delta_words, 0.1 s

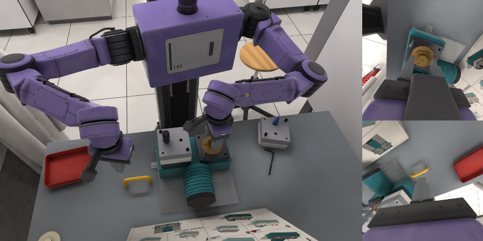R -172 628 295, 0 100 0, -99 0 15, 0. L 95 675 408, 0 100 1, 27 1 -96, 42. Base. Camera 807, -1 81 58, 100 1 0

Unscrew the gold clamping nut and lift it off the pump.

R right 0 open 1 L down 12 tipaway 0 B500500500
